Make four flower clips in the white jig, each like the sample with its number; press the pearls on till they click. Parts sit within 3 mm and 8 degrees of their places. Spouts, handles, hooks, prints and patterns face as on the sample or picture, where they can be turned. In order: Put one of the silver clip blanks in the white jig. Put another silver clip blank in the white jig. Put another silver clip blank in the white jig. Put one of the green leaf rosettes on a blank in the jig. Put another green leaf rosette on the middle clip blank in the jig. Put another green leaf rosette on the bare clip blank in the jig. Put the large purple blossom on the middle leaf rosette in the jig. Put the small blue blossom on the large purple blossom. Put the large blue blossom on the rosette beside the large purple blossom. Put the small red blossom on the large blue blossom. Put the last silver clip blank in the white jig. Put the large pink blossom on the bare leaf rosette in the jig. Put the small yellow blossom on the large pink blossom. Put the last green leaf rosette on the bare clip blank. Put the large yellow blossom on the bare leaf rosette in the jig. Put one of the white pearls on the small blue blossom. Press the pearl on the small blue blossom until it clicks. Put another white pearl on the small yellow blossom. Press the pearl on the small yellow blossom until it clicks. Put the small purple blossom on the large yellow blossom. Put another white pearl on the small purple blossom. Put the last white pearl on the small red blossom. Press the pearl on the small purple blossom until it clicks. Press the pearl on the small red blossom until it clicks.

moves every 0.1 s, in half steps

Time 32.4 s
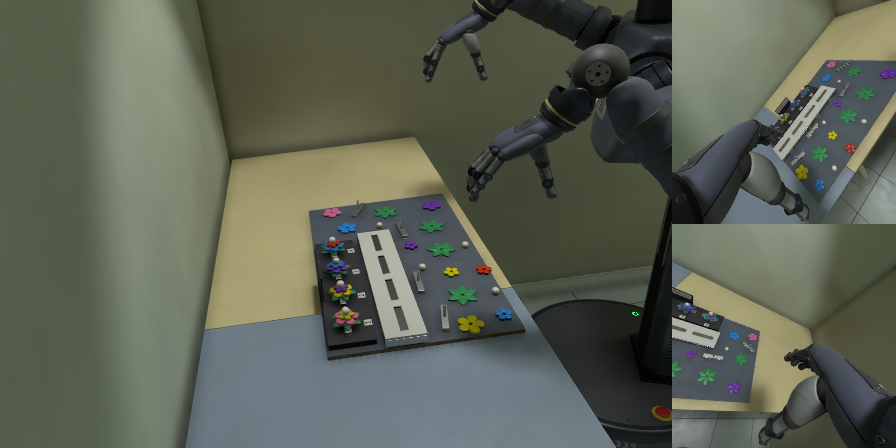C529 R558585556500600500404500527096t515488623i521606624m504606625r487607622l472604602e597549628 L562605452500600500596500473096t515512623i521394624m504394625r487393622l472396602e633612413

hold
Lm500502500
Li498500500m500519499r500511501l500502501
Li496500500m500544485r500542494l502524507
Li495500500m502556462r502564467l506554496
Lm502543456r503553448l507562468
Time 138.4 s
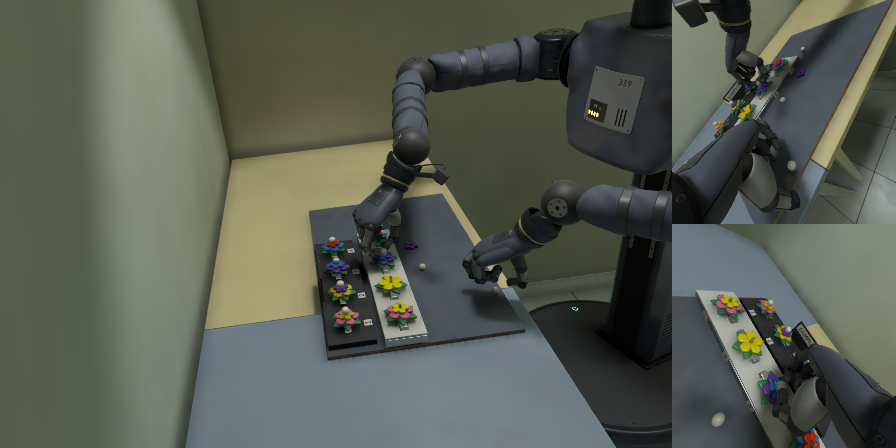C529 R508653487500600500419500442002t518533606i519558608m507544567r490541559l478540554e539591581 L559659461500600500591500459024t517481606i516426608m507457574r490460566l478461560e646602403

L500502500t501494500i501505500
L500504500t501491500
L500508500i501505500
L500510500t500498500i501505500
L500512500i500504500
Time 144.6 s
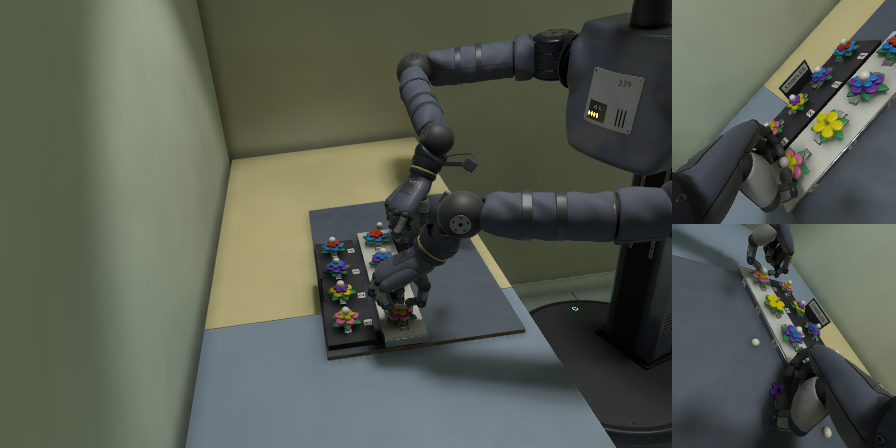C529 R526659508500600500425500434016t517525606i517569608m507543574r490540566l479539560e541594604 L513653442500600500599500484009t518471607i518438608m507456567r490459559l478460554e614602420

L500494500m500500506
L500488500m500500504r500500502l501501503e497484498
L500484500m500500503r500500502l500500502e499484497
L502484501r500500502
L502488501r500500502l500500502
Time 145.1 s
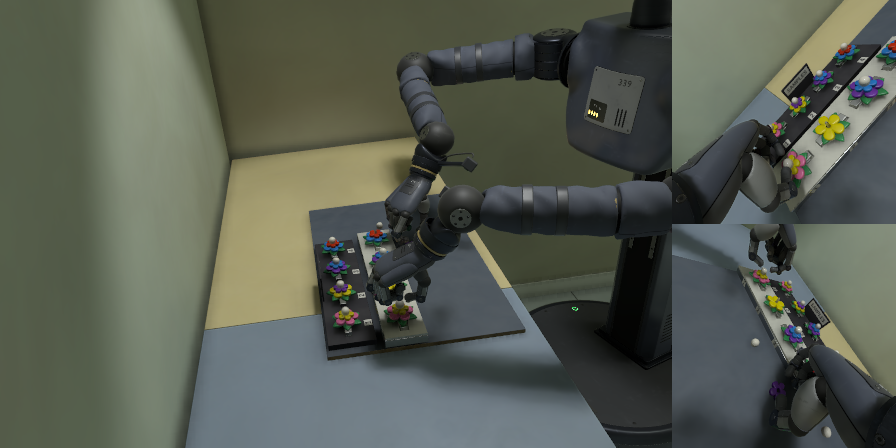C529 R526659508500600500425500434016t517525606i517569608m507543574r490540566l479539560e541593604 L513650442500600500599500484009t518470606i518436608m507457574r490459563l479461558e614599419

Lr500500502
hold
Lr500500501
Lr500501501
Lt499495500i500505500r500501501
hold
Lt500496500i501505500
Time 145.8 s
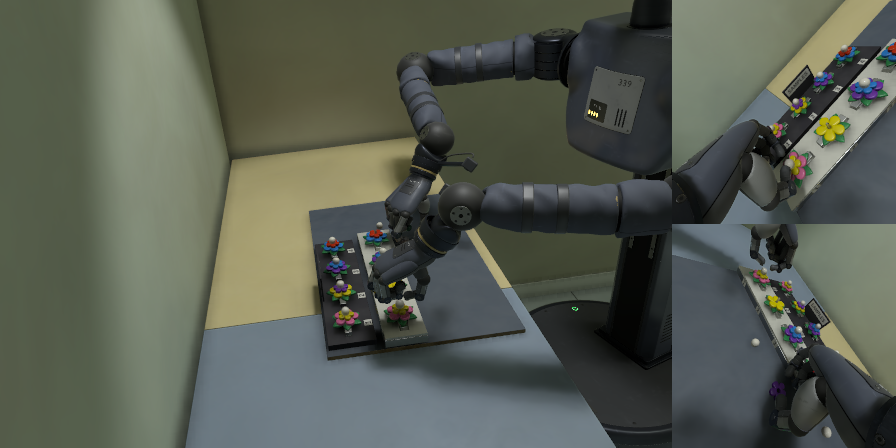C529 R526659508500600500425500434016t517525606i517569608m507543574r490540566l479539560e541593604 L513650442500600500599500484004t517467606i518439608m507457574r490460566l479461560e615599419

Li501505500
Lt501499500i501505500
Lt500498500i500505500
Lt500497500i500505499
hold
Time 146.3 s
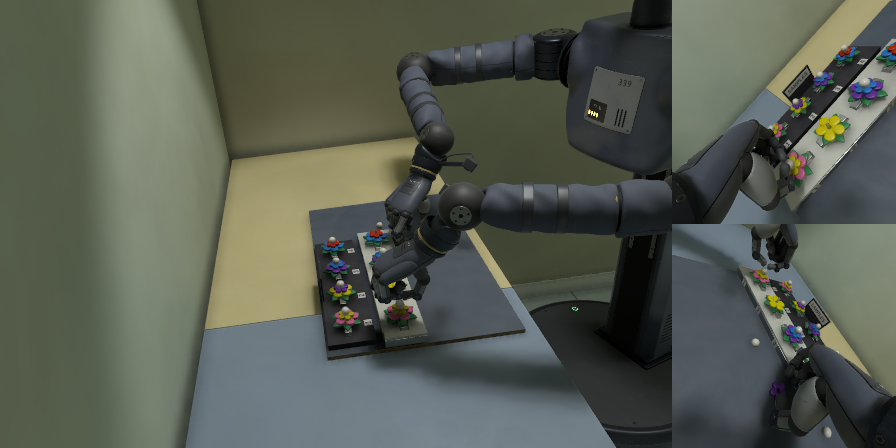C529 R526659508500600500425500434016t517525606i517569608m507543574r490540566l479539560e541593604 L513650442500600500599500484000t518464606i519446608m507457574r490460566l479461560e614599419

Lt500497500
Lt500497500
L500504500t500496500i500501500
L500510500t500496500
L500518500t500499499
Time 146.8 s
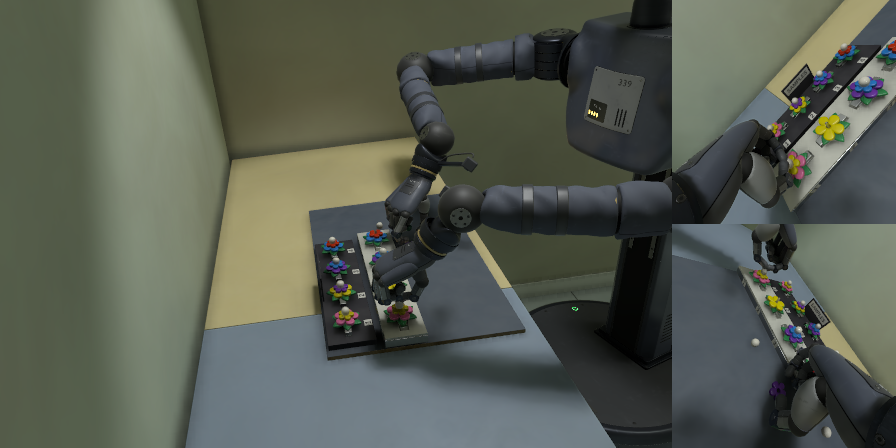C529 R526659508500600500425500434016t517525606i517569608m507543574r490540566l479539560e541593604 L513651442500600500599500484000t518460606i519448608m507457574r490460566l479461560e614600419

L503528499t501493495i502508495m500500498r500500498l500499498
L504544498t502486490i503515490m500500497r500500497l501500497
L504556498t503480487i504518487m500500497
L504562498t503481489i503518489m500500497r500500497l501499497
L505566496m500500497r500500497l501499497
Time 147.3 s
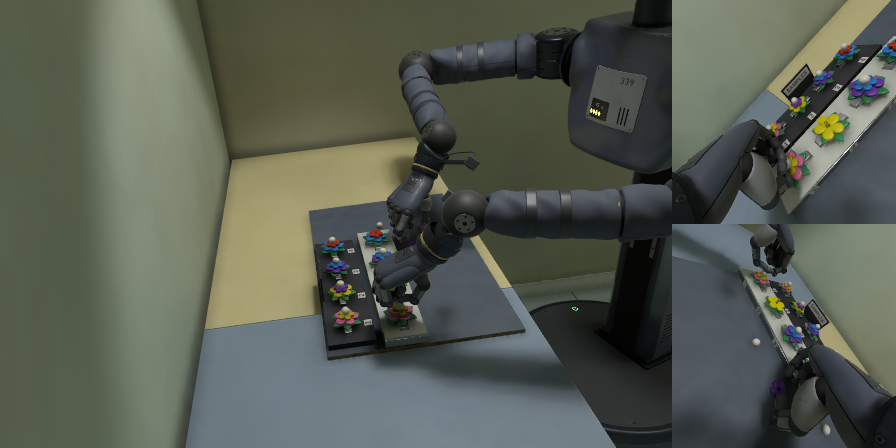C529 R527658508499600499425499434016t517525606i517569608m507543574r490540566l479539560e541593604 L513652442497600501599504484000t517460603i520449604m507457570r490460562l479461556e615602419

L505568496i503517491m500500497
Lm500500497r500500497l500500498
Lt503480491m500500497l500500498
Lm500500497r500499497l500500498
Lm500500497l500499498
L505558496r500499498
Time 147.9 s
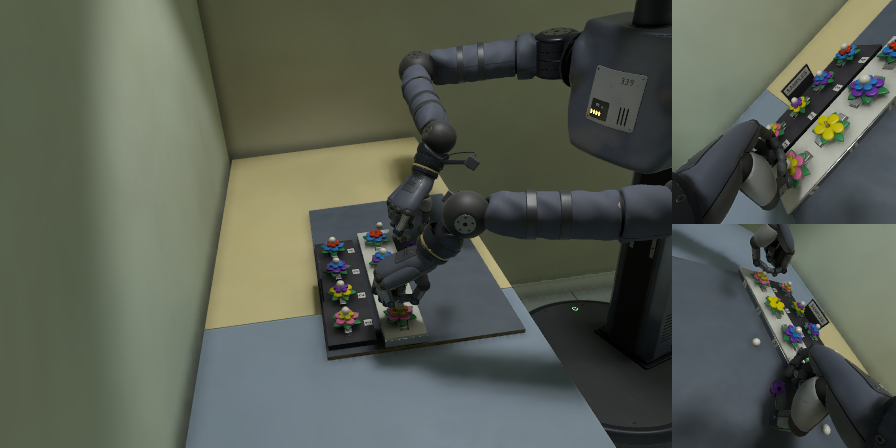C529 R527658508499600499425499434016t517525606i517569608m507543574r490540566l479539560e541594604 L513652442496600501599504484000t517460602i520449603m507457565r490459558l479460552e615602419

L504538498m500499498r500499499
L502522497l500499499
L501506498r499499499
L501496498t500499502i499500502m499501511r500501509l500502508
L501490498t501498502
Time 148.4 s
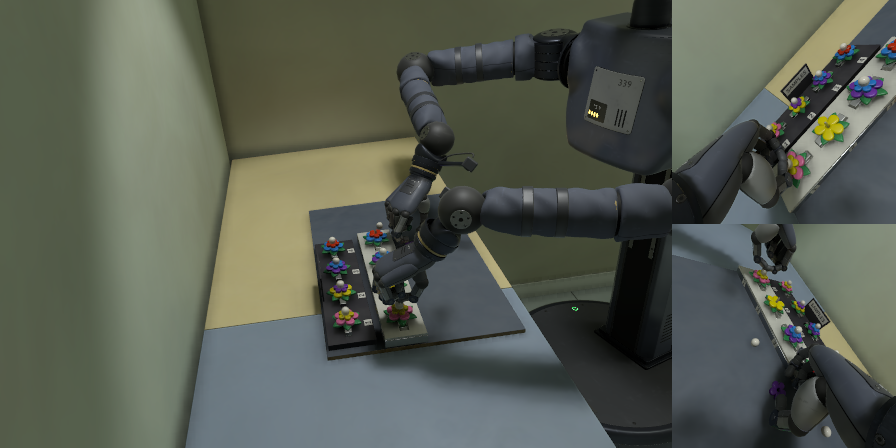C529 R526659508500600500425500434016t517525606i517569608m507543574r490540566l479539560e541594604 L513651442500600500599500484000t517459606i520450607m507456565r490459558l478459552e614601419

L501490498t502494497i501506497m500500508r500501507l501501506
Lt503486491i503514491m500499499r500499499l501499500
Lt504480485i505520485m500500497r500500497l501499497
Lm500500497r500500497
L500500500m500500497r500500497l500500498
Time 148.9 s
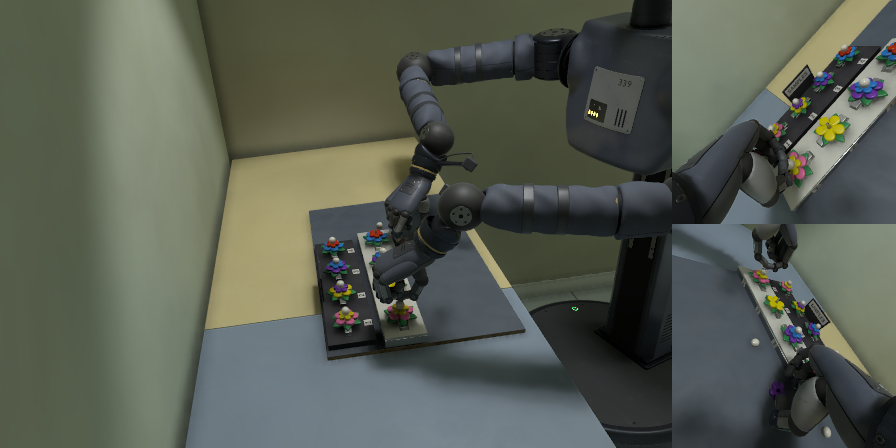C529 R526659508500600500425500434016t517525606i517569608m507543574r490540566l479539560e541593604 L513650442500600500599500484000t517459606i519450608m506457570r490460562l479460556e615600419

R500500500 Lt503481486i504517486m500500497r500500497l500500498
R500502500 Lt503483488i504516488m500500497l500500498
R500510500 Lt502487491i503512491m500500497r500500497l500499498
R500522500 Lt502492494i502508494m500500497l500499498
R500524500 Lt501496496i501503497m500500497r500499497l500499498
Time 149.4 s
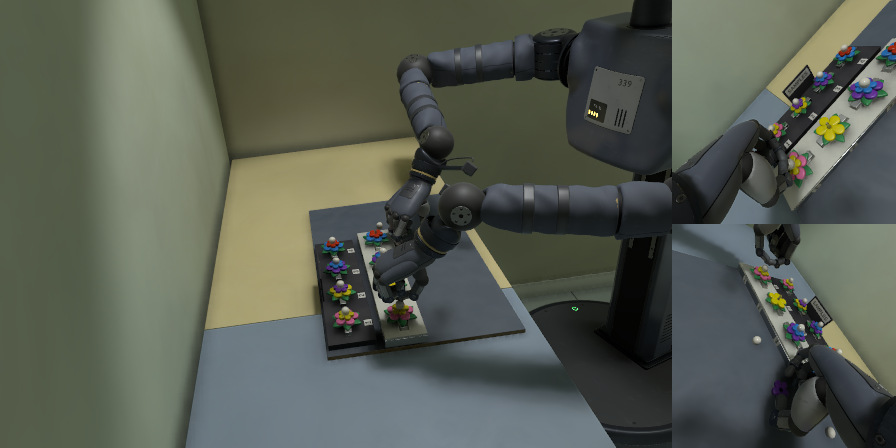C529 R526662508500600500425500434016t517525606i517569608m507543574r490540566l479539560e541595603 L513650442500600500599500484000t517459606i519450607m506457565r490459558l479459553e615600419

R502522501 Lt500500498i500500499m500500497r500499497l500499498
R502516501 Lt500500499i500499500m500499498r499499499
R500510500 Lm500499501r499499501l500500501
Li501500500m500500503r500500503l501501502
Lm500500504r500500503l501501503
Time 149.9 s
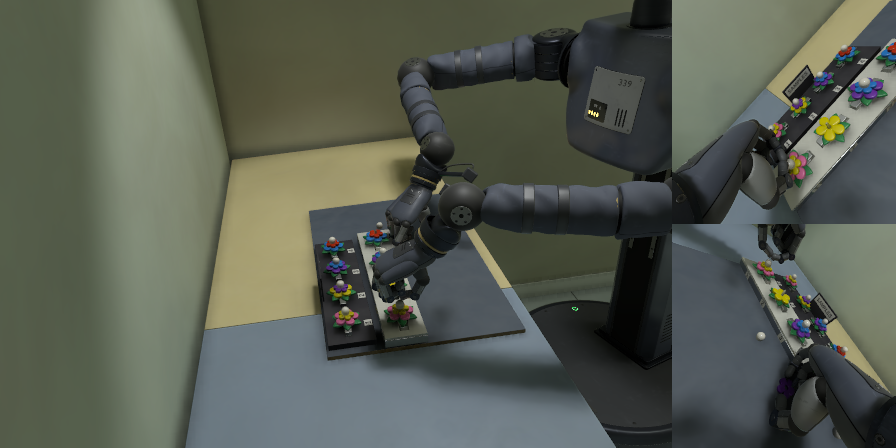C529 R526665508500600500425500434016t517525606i517568608m507543574r490540566l479539560e542597603 L513650442500600500599500484000t517460605i520448607m506456565r490459558l479459553e615600419

hold
Lt502492495i501508495m500500502r500500502
Rt500504500i500496500 Lt502488492i502511492r500500501
Rt500505500i500495500 Lt501495496i501504496m500500502r500500502l500500501
R500502500 Lt500506501i499491501m500500505r500501503l500500502
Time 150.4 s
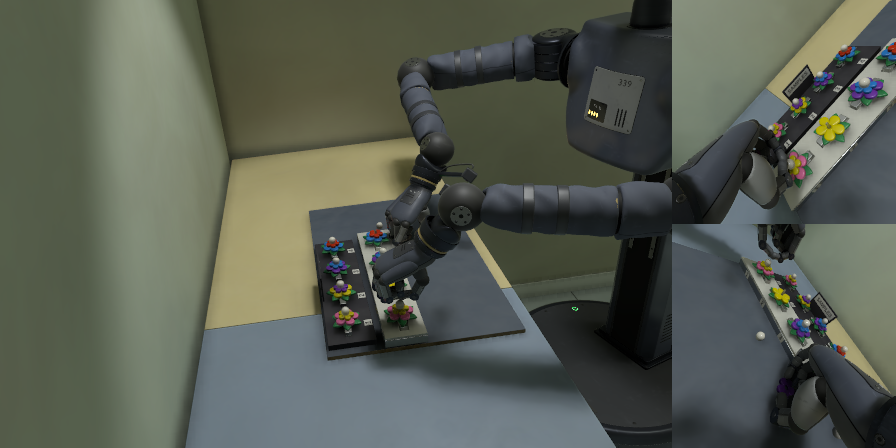C529 R526665508500600500425500434010t517529606i517565608m507543574r490540566l479539560e542597603 L513650442500600500599500484000t517460605i520449606m506456568r490459561l479459555e615600419

Rt500499500i500499500 Lt500513500i498482502m500500505r500501505l500500503
Rt500500499i500498499m500500499r500500498l500500499 Lt500515502m500500505l500500502
Rm500500497r500500497l500500497 Ll500500502
Lr500500501
R500500500t500502500i500498500m500500497r500500497 Li499500500
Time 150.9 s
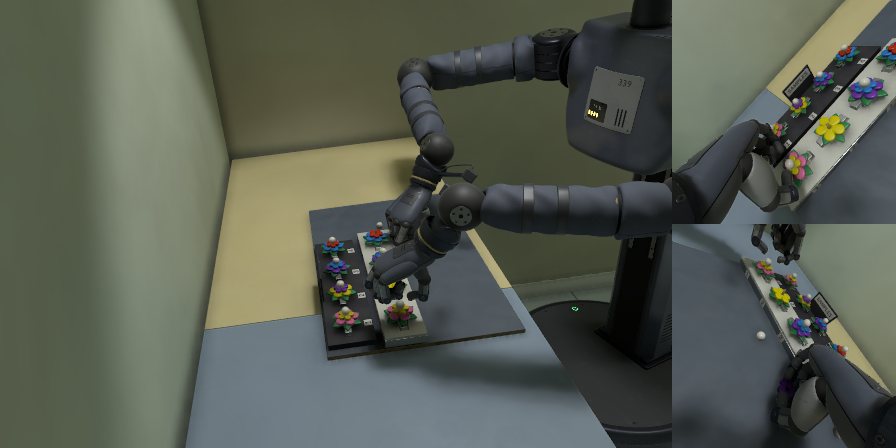C529 R526665508500600500425500434009t517529605i518563607m507543571r490540564l479539557e542597603 L513650442500600500599500484015t517474606i518431608m506456574r490460566l478459558e615600419

R500498500m500500497l500501498 Lt500499500i500501500l500501501
R500492500r500501498 L501496498t500499500
R498484499500502500500t500502500i500497499 L504492498500498500500
R497474494500506500500r500501499 L512490495500496500500
R496464484500512500500 L519492491500494500500t500499500i500501500l501501501
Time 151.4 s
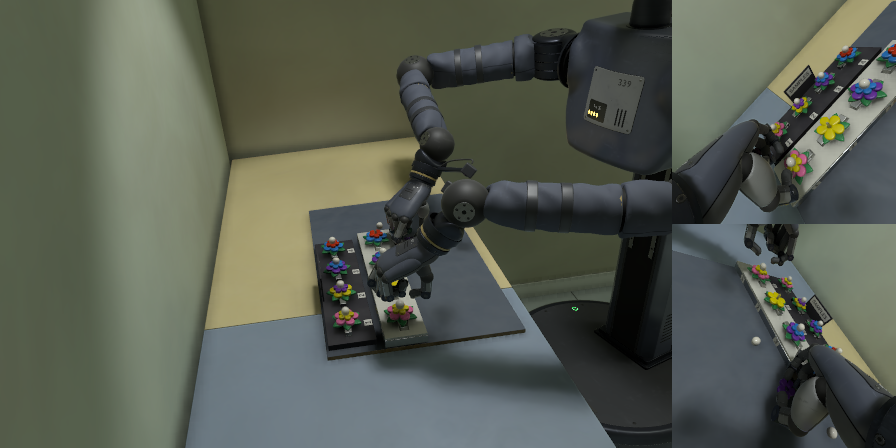C529 R525661507500600500423500436008t517530607i518563608m507543569r490541561l478540555e541595603 L515648441500600500599500486014t517474606i518432608m506456574r490460566l478460559e616599418

R491460467500518500500 L529492482500492500500
R485460450500522500500i500498499m500500501 L537492480500492500500
R477464433502528501500t500501499r500500501l501500501 L544492477500492500500
R473470419500532500500i500499500m500500502 L550492474500490500500
R472476414500532500500r500499502l500499502 L556492468500490500500
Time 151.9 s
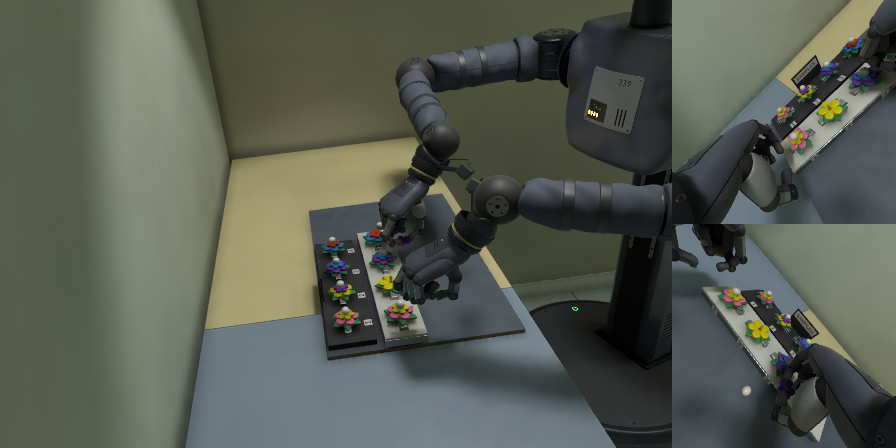C529 R520651490500600500409500458008t517530607i518563608m507543570r490541562l479540556e539592584 L526646435500600500600500495013t517473606i518433608m506456574r490460566l479461560e626598411

R471480411500532500500m500500502 L560492468501490498500
R472488414499532502500 L557492471501490498500
R472494417501532503500m500500502r500500501l500500501 L550494474500490500500
R475500428501530503500 L543498479500490500500
R480504442499526502500 L533502482501492498500e533490487
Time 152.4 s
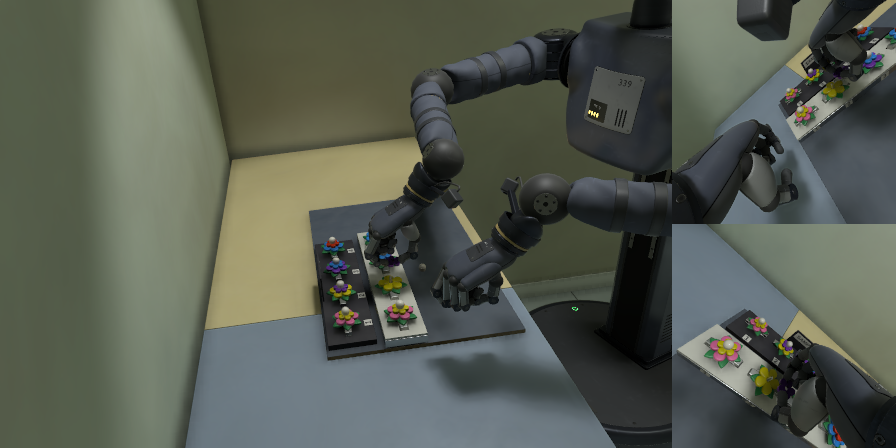C529 R513649467500600500401500486008t517530606i518563608m507543572r491541564l478539558e545592554 L540645427500600500600500504013t517473606i518433608m506456574r490460566l479461560e641597404

R486508464499520502500 L523502488501494498500
R491510481499514502500r500500501 L513502494500496500500
R495506493500508500500t500500499
R499502497 L502500501
hold
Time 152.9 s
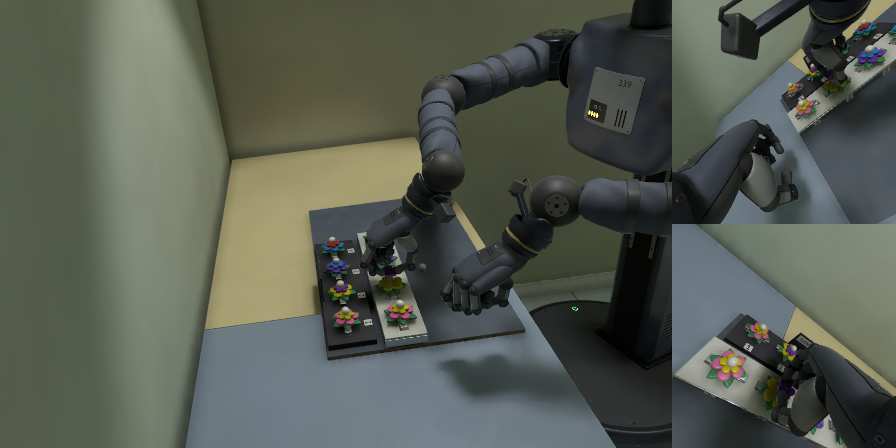C529 R511650463500600500400500495008t517530606i518563608m507543572r491541565l478539558e549593544 L543645426500600500600500507013t517473606i518433608m506456574r490460566l479461560e644596403

R500500500499500502500l501500501
hold
hold
R499506502500502500500
R499514502
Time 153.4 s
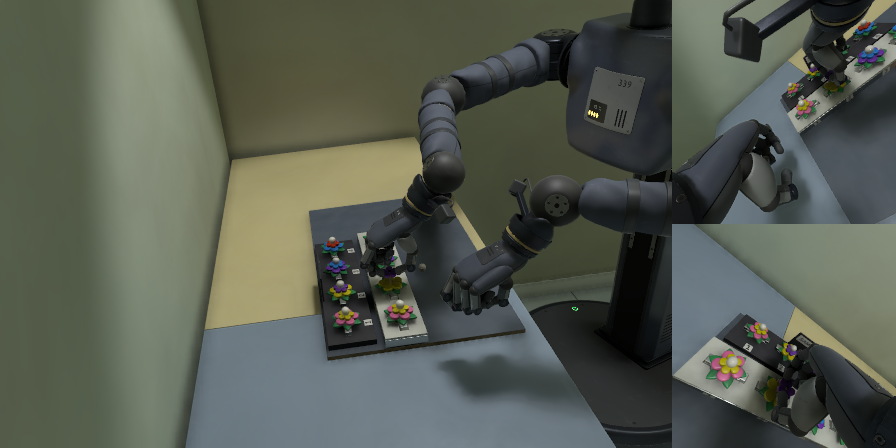C529 R511651463500600500400500496008t517530606i518563608m507543572r491541565l479539559e549594544 L543645426500600500600500507013t517473606i518433608m506456574r490460566l479461560e644596403

R500516500500502500500
R500512500
R500512500 L500500500
R502514501
R502510501
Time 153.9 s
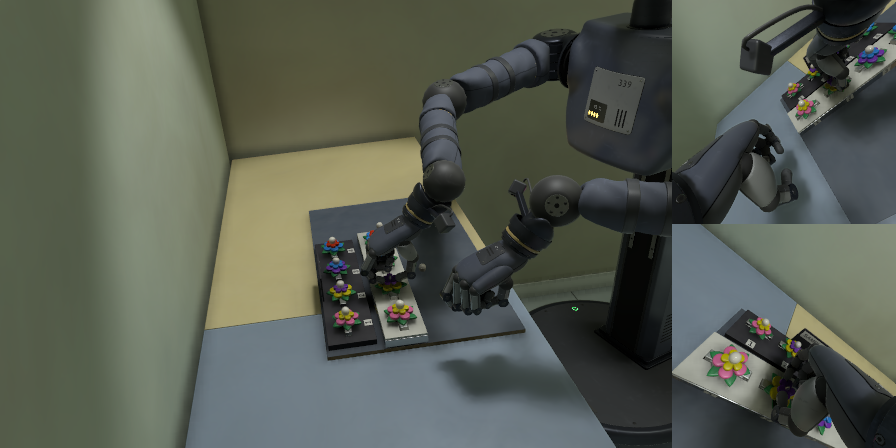C529 R511655463500600500400500497008t517530606i518563608m507543572r491541565l479539559e550596544 L543645426500600500600500507013t517473606i518433608m506456574r490460566l479461560e644596403

hold
R500500500
hold
hold
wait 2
Ri500499500
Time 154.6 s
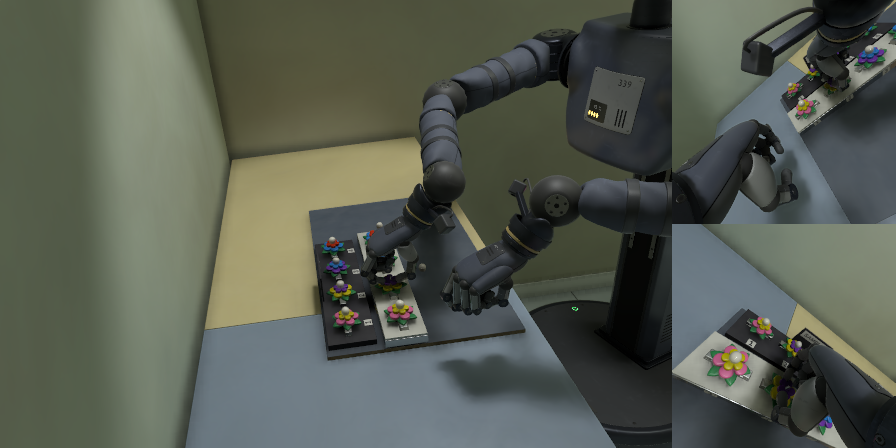C529 R511655463500600500400500497008t517530606i518563608m507543572r491541565l479539559e550596544 L543645426500600500600500507013t517473606i518433608m506456574r490460566l479461560e644596403

Rt500499500i500501500
Rt500497501i500503500
Rt500495502i500504500
Rt499495501i499506500
Rt499497499m500500501r500500501
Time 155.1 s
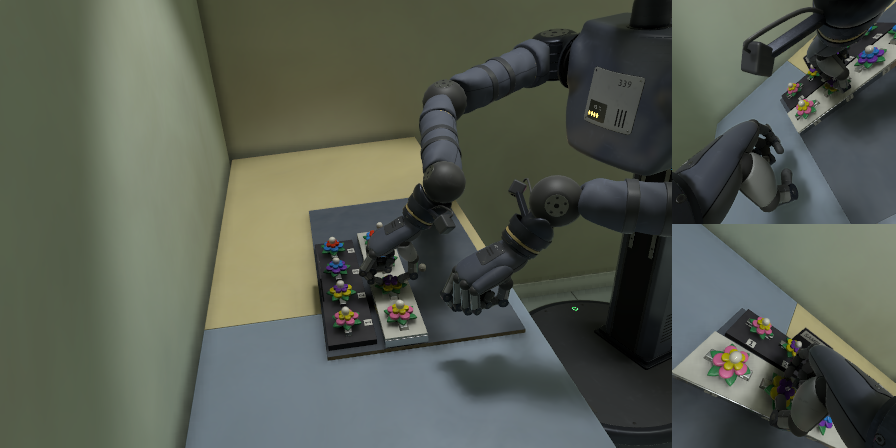C529 R511655463500600500400500497016t517524607i517568608m507543572r491541565l479539559e550596544 L543645426500600500600500507013t517473606i518433608m506456574r490460566l479461560e644596403

Rt500499499
Ri500501499m500500501l500500501
hold
R500496500 L500500504
R500488500m499500501 L496502514500502500500
R500480507500498500500 L494502526500504500500
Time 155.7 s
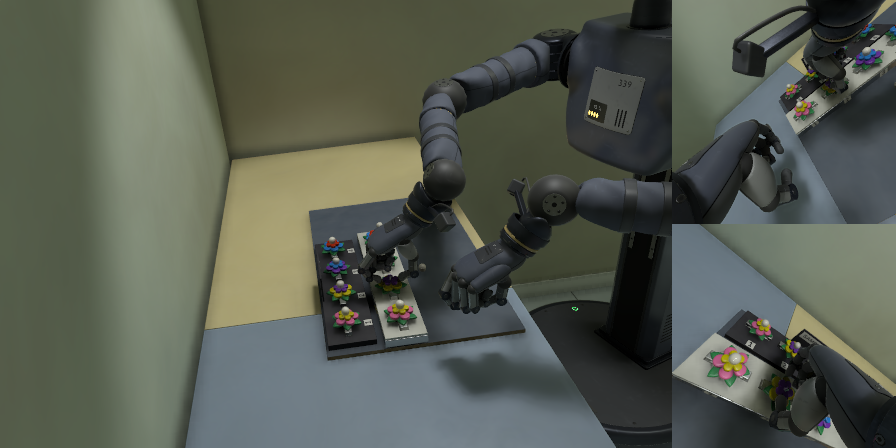C529 R511654463499600500400499497017t517524606i517570607m506543574r491541566l479539560e550595544 L542645428500600500600500506013t517473606i518433608m506456574r490460566l479461560e644597403

R499478525500494500500 L489504538498506499500
R498480547498492499500 L488506549498508499500
R497484568498490499500 L485508561500512500500
R497488584501488498500 L483508569500514500500
R499492597501488498500 L481510579500514500500
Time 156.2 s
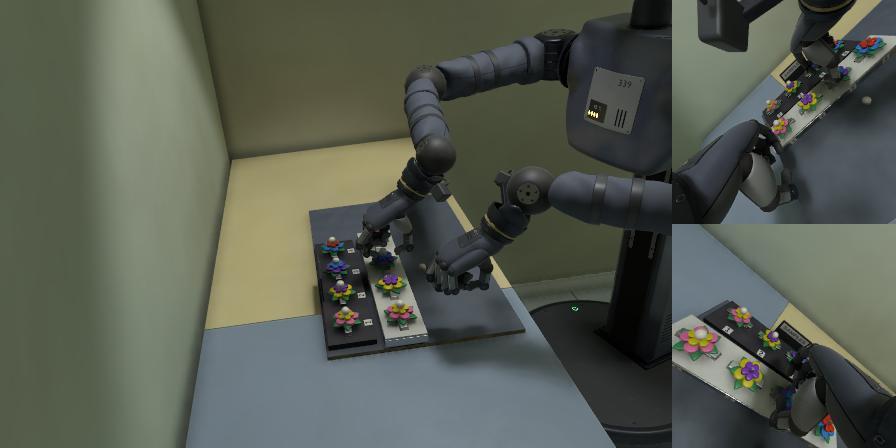C529 R510649480500600500401500487018t517524606i517570607m506543574r491541566l479539560e542592561 L538647444500600500600500496013t517473606i518433608m506456574r490460566l479461560e636599406

R498496603500488500500 L480512586500516500500e455506522
R499500606500488500500 L479512587500518500500e450504526
R499504606501488498500 L476510588502518501500
R497508605501488498500 L479514587502518501500
R498510603501488498500 L478516585500520500500
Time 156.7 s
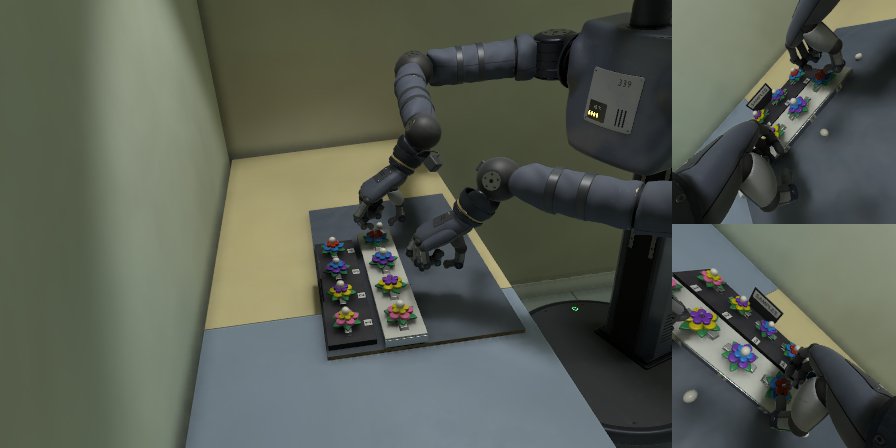C529 R510650509500600500403500476018t517524606i517570607m506543574r491541566l479539560e539590593 L532651468500600500598500479013t517473606i518433608m506456574r490460566l479461560e622601414

R499514601500488500500 L479518583500522500500
R499520597500488500500 L482520575500520500500
R499526581501488498500 L486524559500518500500e468510530
R500528560501490498500 L490526541502516501500e478508522
R499528534500492500500 L494522522502512501500
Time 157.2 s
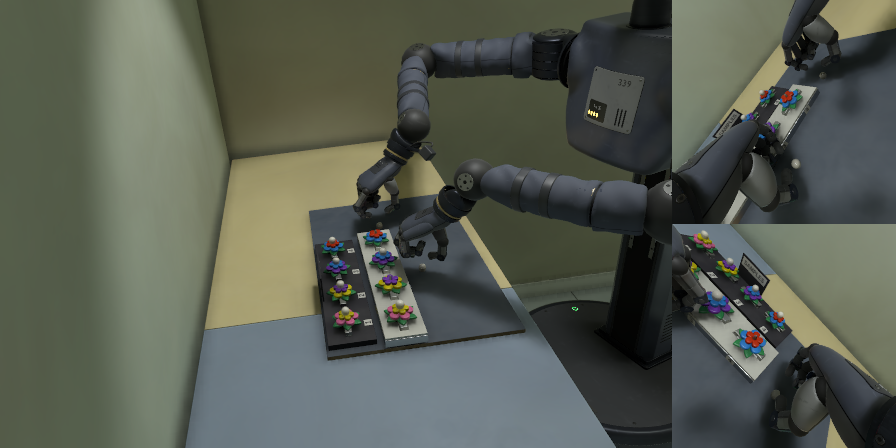C529 R509656531500600500406500466018t517524606i517570607m506543574r491541566l479539560e546591618 L528657484500600500592500462013t517473606i518433608m506456574r490460566l479461560e612605423

R500522516 L498516508500508500500
L501508503
R500502500
hold
R500500500
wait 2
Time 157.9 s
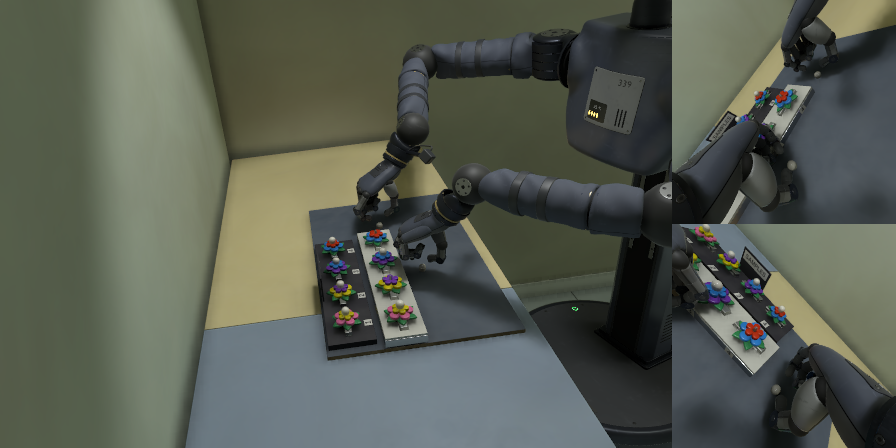C529 R509659532500600500406500465018t517524606i517570607m506543574r491541566l479539560e547593620 L528659485501600500591499460013t517473606i518433608m506456574r490460566l479461560e612606423

R500510500t501505500i501495500 L500508500i500501499
R500518500 L500518500499502502500t500497499i500504498m500500499r500500499l500500499
R500520500502498501500t500501500i500499500 L500520500t500499500i500502500m499500500r499500500
R500516500t500502499i500499499m500500499r499500499l500500499 L500518500t500497499i500503499m500500499r500500499
R500514500500500500500t499500500i500499500m501500500r499500500l500499500 L500514500t500501501i500499501m500500501r500500501l500500501
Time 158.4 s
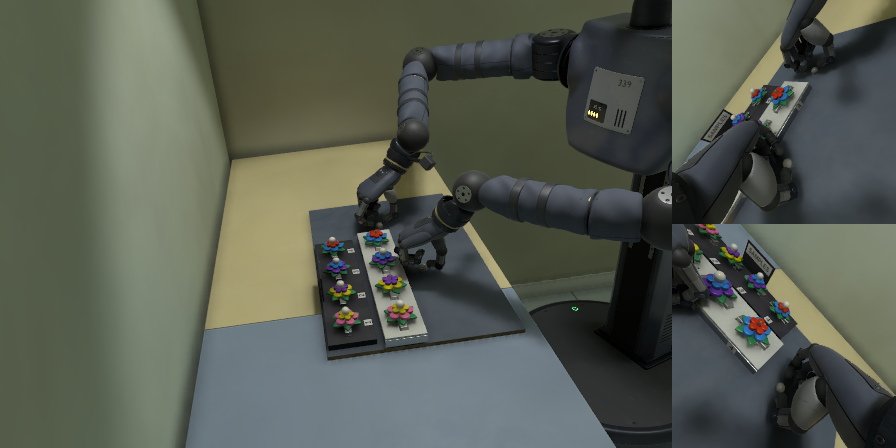C529 R509662532500600500407500464013t518527606i518567608m506543574r491541566l479539560e547594619 L528662485500600499591500459010t518471606i518436607m506456574r490460565l479461559e612608424

R500510500t500499500i500498500 L500508500t500500501
Rt500502499i500495499m500500498r500500498l500500498 L500504500
Rt500501500i500499500m500501500r501500500l500501500
Rt500504499i500498499m500500499r500500499l500501499
R500500500t500500501i500502501m500500502r500500502l500500501
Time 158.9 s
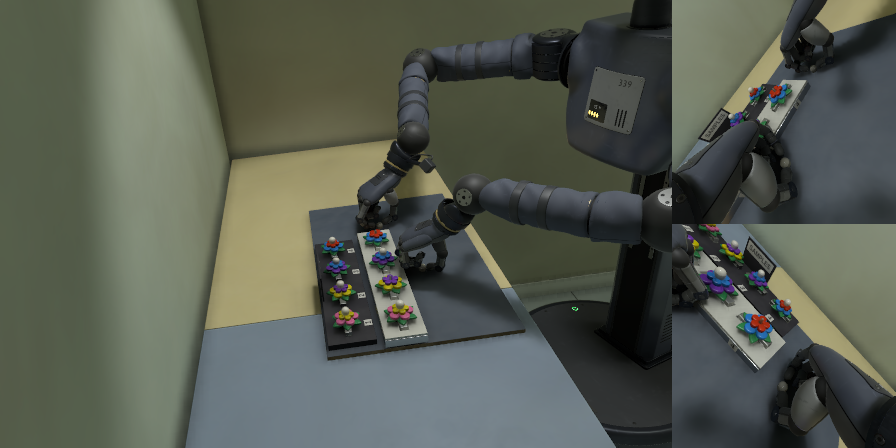C529 R509664532500600500407500464009t517530606i518564607m506543573r490540565l478540559e547595619 L528664485499600500591500459010t517471607i518436607m506456574r490460566l479461560e612609424

Rt500503501i500497501 L498502499501500498500t500496500i500503501
Rt500503501i500496501r500500501 Lt500495500i500504501
Rt500504500 Li500505500
Rt500503500i500495500 L500500500i501505500
Rt500503500i500495500 Lt500498500i501506500
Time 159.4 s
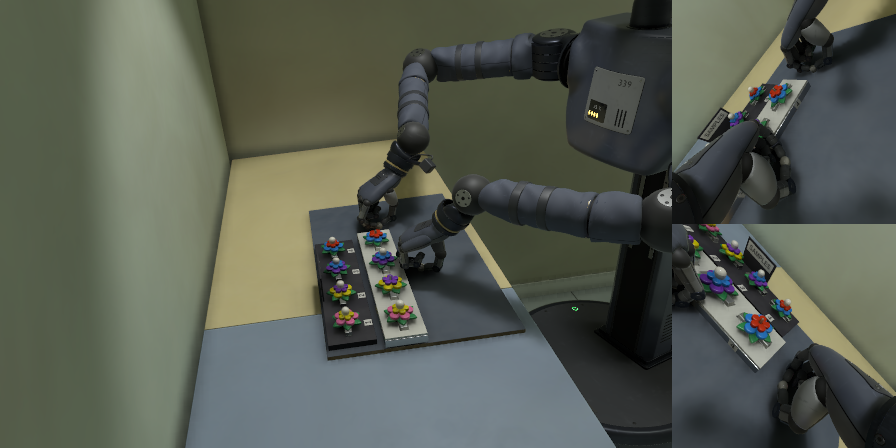C529 R509664532500600500407500464003t517534607i518559608m506543574r490540566l478539559e547595619 L528664485500600500591500459003t517467607i518440609m506456574r490460566l479461560e612609424

Ri500497500 Lt500502499i500502499r500500499l500500499
Rt500499499i500498499m500500499 Lt500499498i500502498m500500497r500500497l501500498
Rt501501498i501498498m500500497r500500497l501500498 Ll501500497
R500500500 L500498500t501495498i501503499m500500497r500500497
R501494498t501504498i501496498m500500497r500500497l501500497 L500492500t501497499m500500497r500500497l500500497
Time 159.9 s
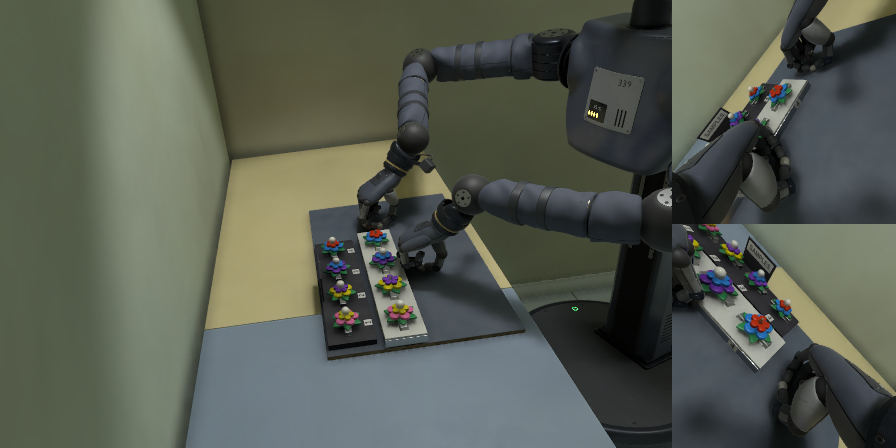C529 R509664532500600500407500464002t518533606i519558608m506543572r490540564l479539558e547595619 L528664485500600500591500459003t518467606i519442608m506456571r490460563l479461557e612609424

R500486496t500503499m500500497r500500497 L499484497m500500497r500500497
R499480486m500500497r500500497l500500498 L491478488m500500497l500499498
R497478473m500500497l500501498 L481474477t500498499m500500497r500499498
R493474461m500500497r500501498 L472470465m500500499l500499499
R493470449 L463468455
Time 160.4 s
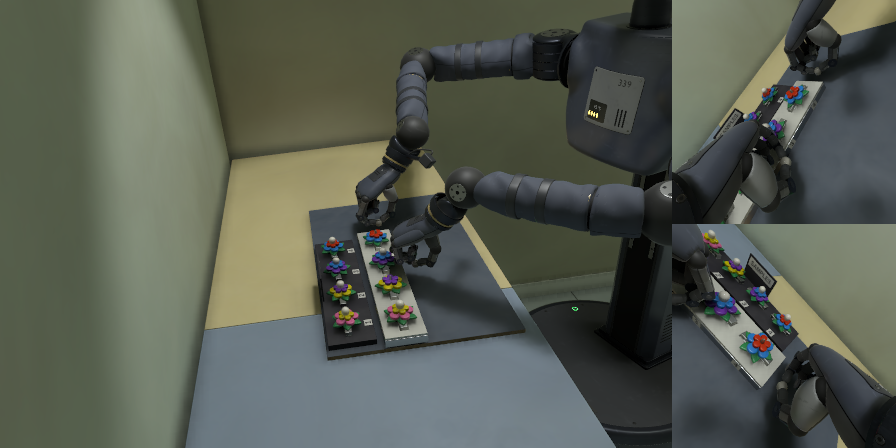C529 R508658525500600500407500464002t518533606i519558608m506543567r490541560l479540555e545593614 L523657479500600500591500459002t518467606i519442608m506456567r490459560l479460554e611605423

R492466442 L454466448r500499500
R492464438 L452468444
R494470443 L457472447
R495478453 L465480457
R496486467 L475490471e490488508
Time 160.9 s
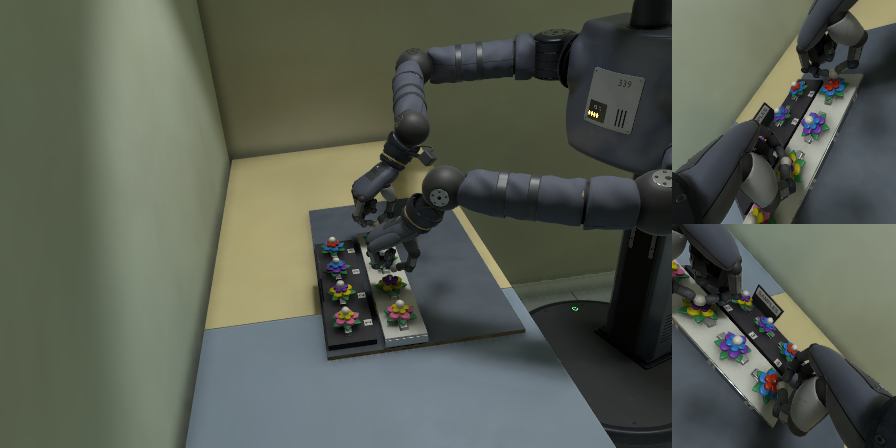C529 R507650511500600500407500464002t518533606i519558608m506543567r490541560l479540554e540590601 L512650465500600500591500459002t518467606i519442608m506456568r490459560l479460554e608602426

R498494480 L485496482
R499498490 L493498492
hold
hold
hold
hold
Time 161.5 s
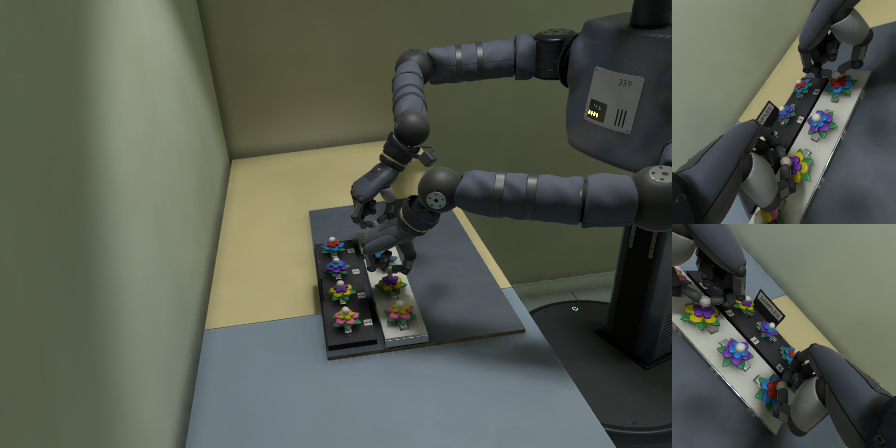C529 R506650509500600500407500464002t518533606i519558608m506543567r490541560l479540554e540590598 L510650464500600500591500459002t518467606i519442608m506456568r490459560l479460554e607601427

R500506500 L500508500
R499514502 L500514500
R499516502 L500516500
R500514500 L500512500
R500508500 L500508500
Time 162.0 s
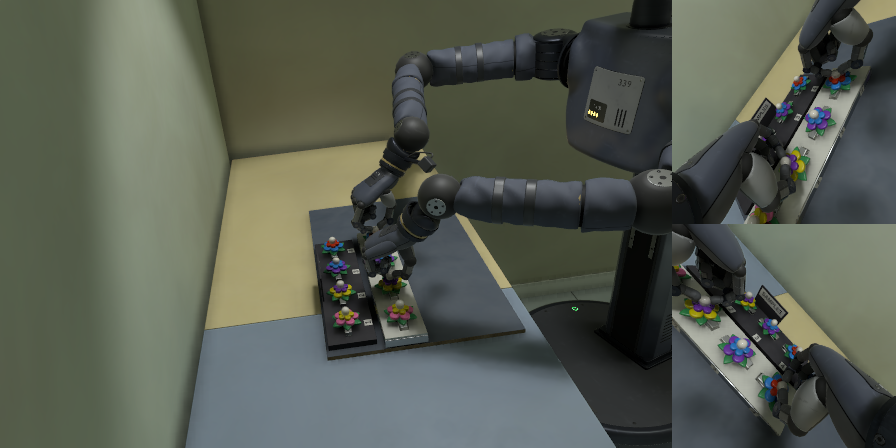C529 R506653509500600500407500464002t518533606i519558608m506543567r490541560l479540554e540592598 L510653464500600500591500459002t518467606i519442608m506456568r490459560l479460554e607602427

hold
hold
hold
hold
hold
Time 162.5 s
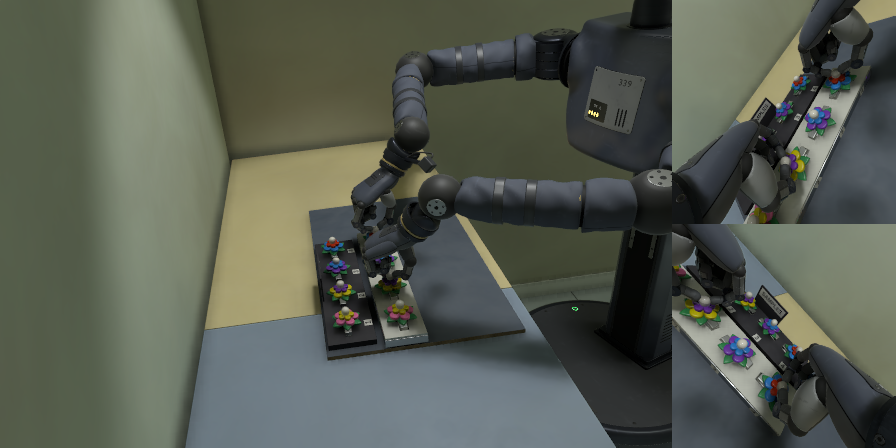C529 R506653509500600500407500464002t518533606i519558608m506543567r490541560l479540554e540592598 L510653464500600500591500459002t518467606i519442608m506456568r490459560l479460554e607602427

Rt500502499i500497499m500501500r500501499l500500499 Lt500499500
Rt500501500i500499500 Li500501500
Rt500499500i500501500m500499500r500499500l500500501 Lt500501500i500499500
Rt500498500i500502500m500499500r500499501l500500501 Lt500502500i500498500
Rt500496501i500503500 Lt500504502i500497500
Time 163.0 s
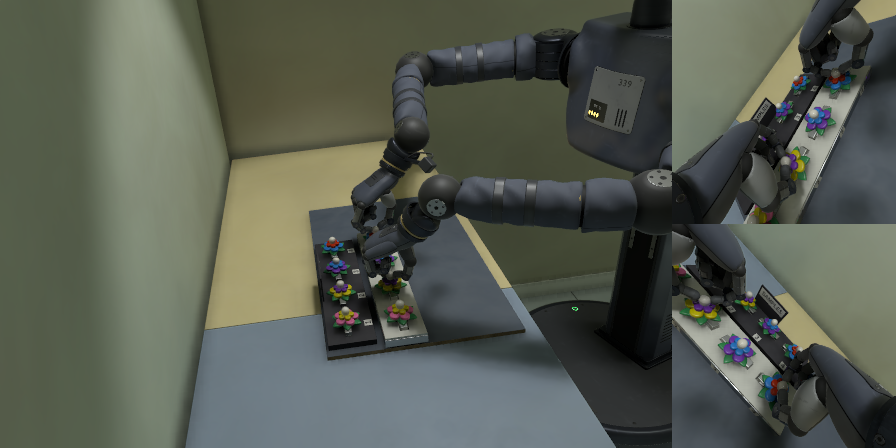C529 R506653509500600500407500464004t518532606i518560608m506543567r490541560l478540555e540592598 L510653464500600500591500459004t518468606i519440608m506456568r490459560l479460554e607602427

Rt500496501i500503500 Lt500504500i500497500
Rt500498500i500504500m500500501
Rt500500499m500500504r500500502l500500502 Lt500500499i499497500m500500503r500500502l500500502
Ri499502500m500500506 Lm500500504r500501504l500501503
R500494500 L500492500m500500505r500501505l501502503
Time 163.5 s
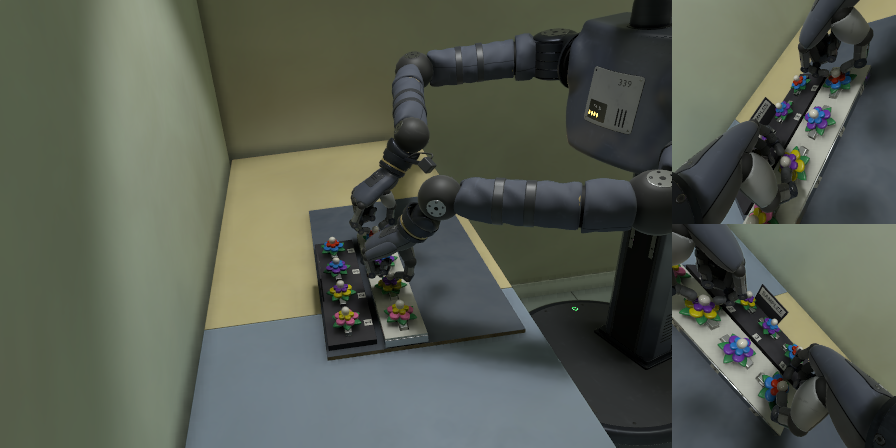C529 R506653509500600500407500464009t518530606i518564608m507543571r490541562l478540556e540592598 L510653464500600500591500459009t518470606i518436608m506456571r491459563l478461557e607602427

R500488500m500501504r500500502l500500502 L500486500i500500499r500501503l501501503
R503484499 L500484500m500500502r500500502
R503484499r500500502 L502486501m500500501
R500490500r500500502l501500501 L502490501m500500501l500500501
R500496500
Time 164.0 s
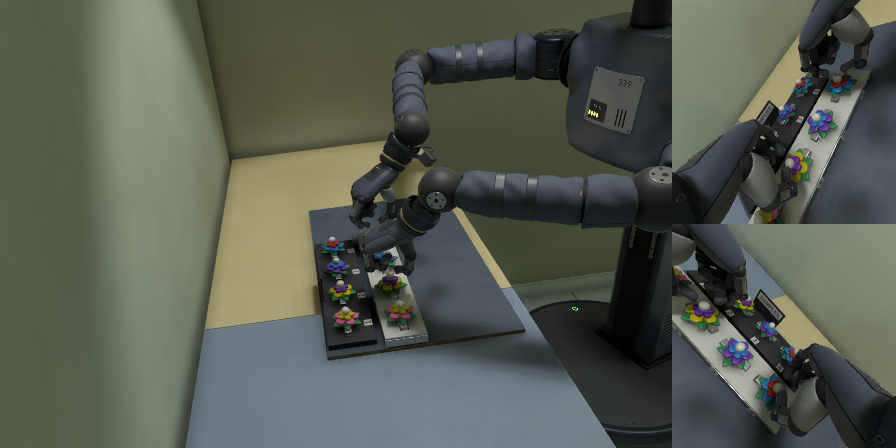C529 R506650509500600500407500464009t518530606i518564608m507544574r490541565l478540558e540590598 L510650464500600500591500459009t518470606i518436607m506457574r491460565l479461559e607601427

Rr500500502
Rl500499501
Lt500497500i500502500
Lt499495500i500504500
Li500504500
Li500505500
Lt500498500i500505500
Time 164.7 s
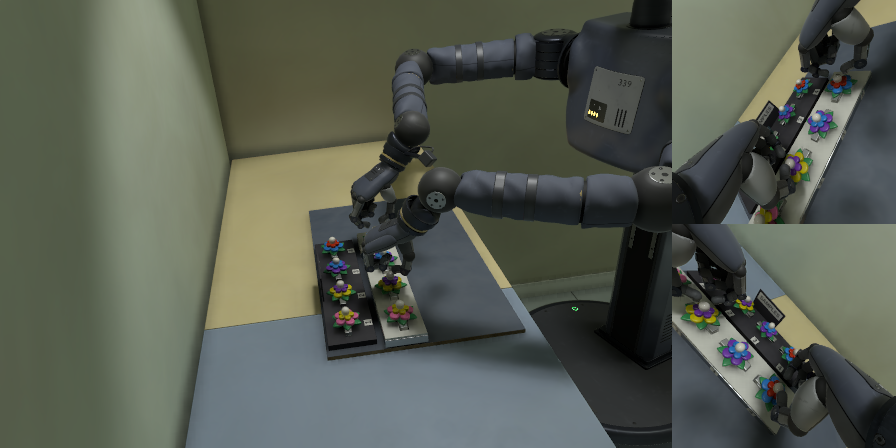C529 R506650509500600500407500464009t518530606i518564608m507544574r490541566l478539559e540590598 L510650464500600500591500459003t517466606i518440608m506456574r491460565l479461559e607601427

hold
Lt500498500i500505500
Lt500498500i500505500
Lt500498500
Lt500497500i500503500
